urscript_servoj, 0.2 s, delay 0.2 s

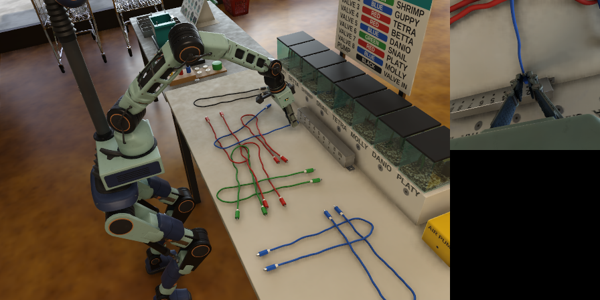R joints 33 42 38 95 -40 35 22, 647 -55 47, 34 1 -94, -1 100 0, 13. Torso joints 270. Base. Camera 72 -1158 929, 19 75 -63, 94 -33 -10
servoj([0.5740, 0.7295, 0.6576, 1.6651, -0.6919, 0.6036, 0.3911])
rq_move(230)
set_torso([0.270])
set_base([0.000, 0.000, 0.0000])

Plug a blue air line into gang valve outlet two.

servoj([0.5661, 0.7463, 0.6532, 1.6422, -0.6936, 0.6099, 0.3859])
rq_move(255)
set_base([0.000, 0.000, -0.0001])
